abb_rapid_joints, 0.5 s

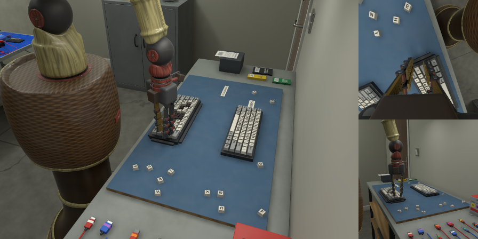R joints 17 6 46 112 4 15 106, 394 -103 76, 1 1 -100, -81 59 0, 28. Torso joints 328. Base. Camera 531 -876 657, -9 82 -57, 99 11 0
MoveAbsJ [16.7,6.4,46.4,112.3,3.8,14.7,105.9], vmax, fine, tool0;
g_MoveTo 28.0;
Set_torso [328.2];
Set_base [0.0,0.0,0.0];

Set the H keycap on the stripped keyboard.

MoveAbsJ [34.0,11.0,45.9,107.5,0.2,15.1,104.7], vmax, fine, tool0;
